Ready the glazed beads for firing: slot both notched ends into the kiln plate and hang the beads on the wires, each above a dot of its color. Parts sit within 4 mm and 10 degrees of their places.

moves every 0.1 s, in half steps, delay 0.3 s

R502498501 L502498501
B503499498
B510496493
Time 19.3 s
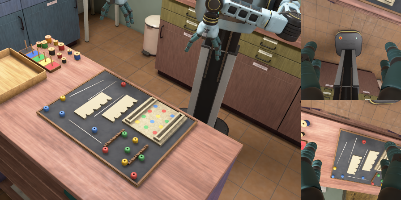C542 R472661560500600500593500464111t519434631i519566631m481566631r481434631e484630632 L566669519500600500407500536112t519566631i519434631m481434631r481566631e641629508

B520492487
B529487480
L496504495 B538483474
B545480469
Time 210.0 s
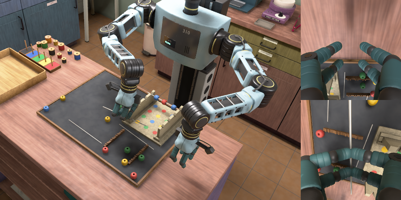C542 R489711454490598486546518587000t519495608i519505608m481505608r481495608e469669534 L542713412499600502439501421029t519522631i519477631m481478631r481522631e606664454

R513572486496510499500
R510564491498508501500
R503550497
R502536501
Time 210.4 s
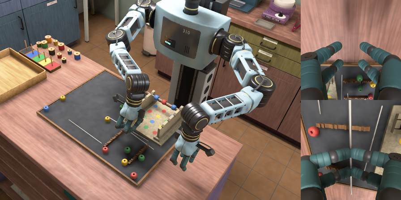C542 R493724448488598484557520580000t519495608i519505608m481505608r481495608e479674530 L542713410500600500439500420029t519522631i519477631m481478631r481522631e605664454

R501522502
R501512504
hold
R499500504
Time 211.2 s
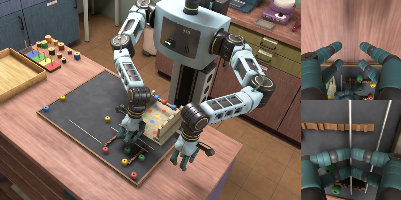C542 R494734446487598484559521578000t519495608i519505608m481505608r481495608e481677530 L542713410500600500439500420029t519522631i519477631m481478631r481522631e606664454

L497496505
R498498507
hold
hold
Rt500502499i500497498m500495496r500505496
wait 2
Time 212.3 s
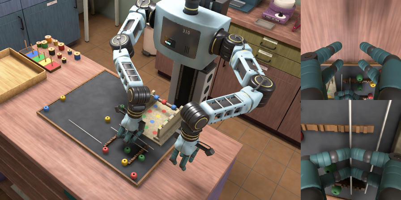C542 R493734447487598484559521578000t519495608i519505608m481505608r481495608e481678530 L542713410500600500439500420029t519522631i519477631m481478631r481522631e606664454

L481492618510502514500
L478492630512502513500
L475492635513500515500
L475490636513500515500
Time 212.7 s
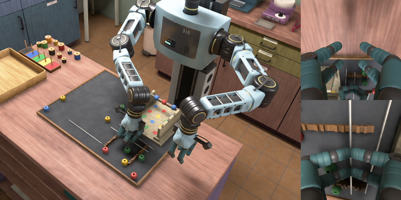C542 R493734447487598484559520578000t519495608i519505608m481505608r481495608e481678530 L540712419497600502439500420029t519522631i519477631m481478631r481522631e609664454

L475492636515500514500
L476490638515500514500
L477492636515500514500
L475492636513500515500
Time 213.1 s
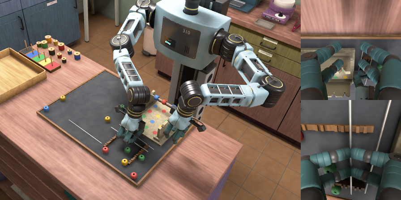C542 R493734447487598484559520578000t519495608i519505608m481505608r481495608e481678530 L536711440488599508439499421029t519522631i519477631m481478631r481522631e616665456

L475492636513502515500e502502499
L475492636515502514500e495498497
L478494631515502514500
L479500621512500513500
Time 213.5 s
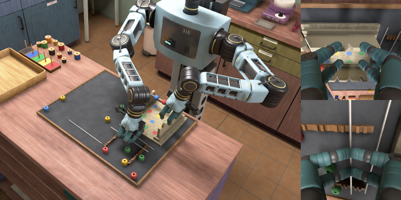C542 R493734447487598484559520578000t519495608i519505608m481505608r481495608e481678530 L531709466479597515439499421029t519522631i519477631m481478631r481522631e619666457

L483512597510500512500
L487522569509500508500
L493530542
L497530520
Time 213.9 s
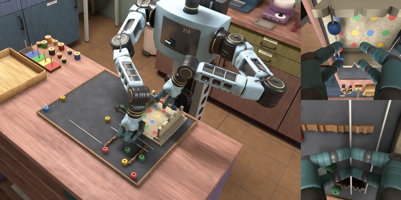C542 R493734447487598484559520578000t519495608i519505608m481505608r481495608e481677530 L528709487472594521439499421029t519522631i519477631m481478631r481522631e616667456

L500524508
L499516504
L499508502
hold
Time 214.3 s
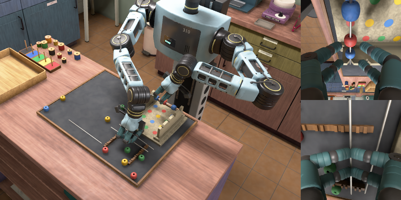C542 R493734447487598484559520578000t519495608i519505608m481505608r481495608e481677530 L526714493469592524439500421029t519522631i519477631m481478631r481522631e615669456

hold
hold
L501500502t500495500i500505500m500505500r500495500
L501500504498502501500
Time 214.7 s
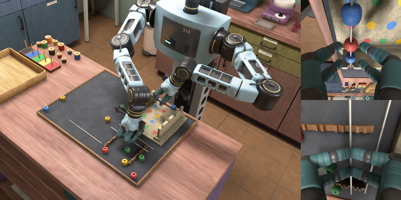C542 R493734447487598484559521578000t519495608i519505608m481505608r481495608e481677530 L526715493469592524439500421029t519522631i519477631m481478631r481522631e615670456

Li500505500
Lt500497499i500506498m500505498r500495498
L502498501500500500500t500496499i500507498m500506498r500494498
L502498499500498500500t500495498i500507497m500506498r500494498
L504498499i500507498
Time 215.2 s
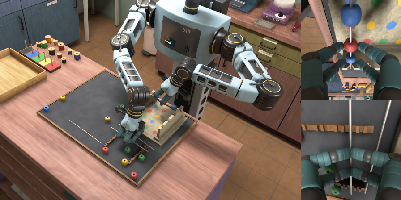C542 R493734447487598484559521578000t519495608i519505608m481505608r481495608e481677530 L526715493469592524438500421022t519518631i519481631m481482631r481518631e615670456

L504500499t500496499r500498500
hold
hold
hold
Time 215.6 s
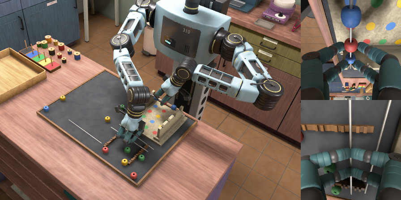C542 R493734447487598484559521578000t519495608i519505608m481505608r481495608e481677530 L527715493469592524439500421019t519517630i519482631m481488629r481512629e616670456

hold
Lt500498499i500503499
L501498504500502500500t500500499i500501500
Lt500502500i500498500m500498500r500502500
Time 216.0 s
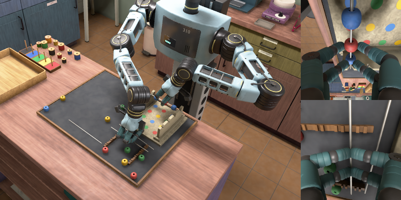C542 R493734447487598484559521578000t519495608i519505608m481505608r481495608e481677530 L527715493469592524439500421019t519518631i519482631m481489629r481512629e617670456

Lt500504500i500496500m500495500r500505500
L499494502
L499486502500498500500m500495501r500505501
L501474502m500495501r500505501
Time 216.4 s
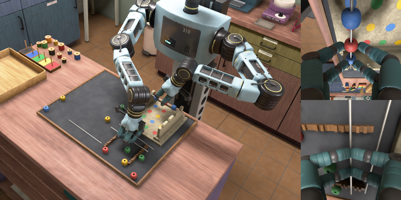C542 R493734447487598484559521578000t519495608i519505608m481505608r481495608e481677530 L527715493469592524438500421022t519519631i519481631m481488629r481512629e617670456

L504464499m500495501r500505501
L514458492m500495501r500504501
L528454481r500503501
L542456471m500498501
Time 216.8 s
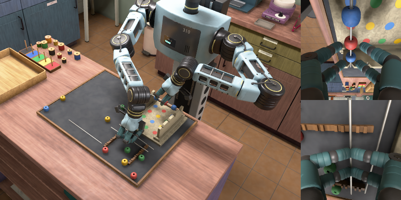C542 R493734447487598484559521578000t519495608i519505608m481505608r481495608e481677530 L527713492469592524439500421028t519522631i519478631m481482630r481518630e617668456

L550458464
L547468468r500501500
L537476477
L521486487
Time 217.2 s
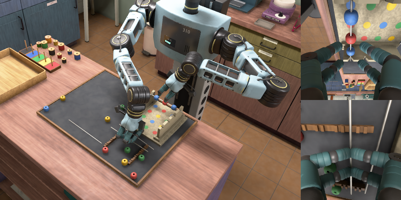C542 R493734447487598484559520578000t519495608i519505608m481505608r481495608e481677530 L532705489469592524439500421028t519522631i519478631m481478631r481521631e624665459

hold
hold
L499500502
hold
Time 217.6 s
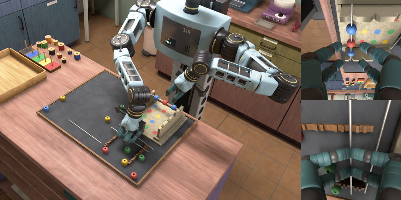C542 R493734447487598484559521578000t519495608i519505608m481505608r481495608e481677530 L538702484469592524439500421028t519522631i519478631m481478631r481522631e630664461

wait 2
R501500502499502498500t500501499i500498499m500496496r500504496 L500500492499500498500t500496500i500505500m500505500r500495500
Rt500501500i500499500m500499499r500501499 L500502477497500497500
Rt500499500i500501500m500501500r500499500 L502506456494500493500i500505500
R499498504t500497500i500504500m500503500r500497500 L504508436493500492500t500496500i500505500m500505500r500495500
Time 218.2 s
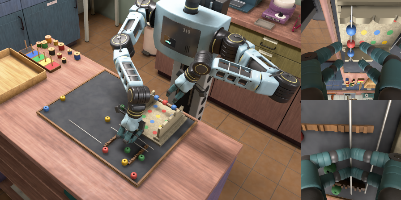C542 R493734447487598484559521578000t519495608i519505608m481505608r481495608e481677530 L538702484469592524439500421028t519522631i519478631m481478631r481522631e630664461

R499494504t500494500i500506500m500506500r500494500 L504512413490500488500
R499488504t500490500i500509500m500509500r500491500 L504514394490500486500t500496500
R499478502m500508501r500492501 L504518380487500485500i500505499m500505499r500495499
R499466504500498500500i500505501 L505518376487500483500i500501500m500501500r500499500
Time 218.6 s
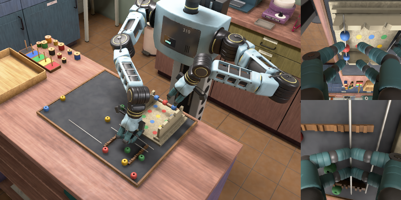C542 R493734447488598484560520577000t519493608i519507608m481507608r481493608e481677530 L539703476472594522439500421017t519517631i519484631m481484631r481516631e629665461

R499454504 L506518373485498484500t500498500i500505499m500504499r500496499
R501448504 L506516373485498484500t500500501i500499501m500499501r500501501e459496483
R501452504t500500501i500501500 L506516371485498484500
R501462504 L506516371485500484500
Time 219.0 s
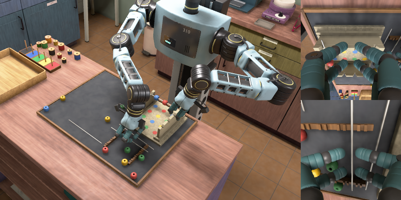C542 R493731447488598484560520577014t519484608i519514609m481515609r481485609e481676530 L539706458479596517438501421011t519514631i519487631m481487631r481513631e625665459

R499476504 L506518373483500484500i500498500
L506518377483500484500m500499500r500501500
R499496504 L505514390485500486500
L504510407488500487500
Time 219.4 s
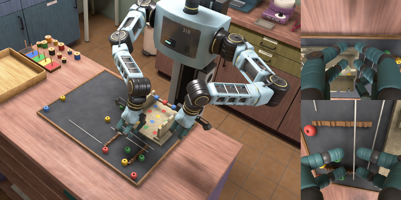C542 R493723447488598484559520578015t519484609i519516609m481516609r481484609e479672530 L541709434490599510439501421011t519514631i519487631m481487631r481513631e616665456

L502508430489500491500
L502506451
L501502475493500496500
L501498489
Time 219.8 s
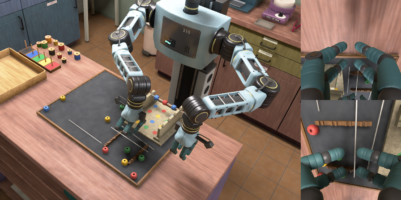C542 R493722447488598484559520578016t519484609i519516609m481516609r481484609e479672530 L542712415498600504439501421012t519514632i519486631m481486631r481514631e607665454

hold
hold
hold
hold
